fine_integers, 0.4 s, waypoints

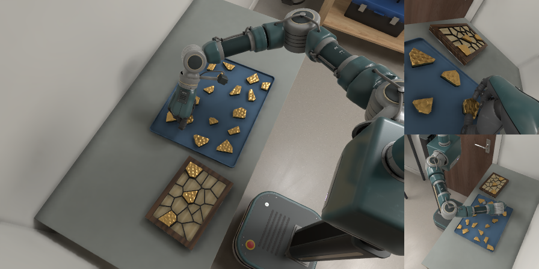R 548 -78 887, 0 0 -100, -8 100 0, 19, tips 17 23 107, 17 69 108, 6 45 66, -10 42 58, -22 41 53. Base. Camera 299 309 1759, 19 -38 -91, -89 -45 0
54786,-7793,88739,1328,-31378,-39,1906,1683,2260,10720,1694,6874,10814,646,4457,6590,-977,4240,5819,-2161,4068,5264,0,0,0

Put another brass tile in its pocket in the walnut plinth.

51772,606,91238,1035,-31385,-14,395,1781,3404,10277,1892,5658,10266,647,4492,6361,-997,4355,5640,-2183,4135,5131,-8,-9,1
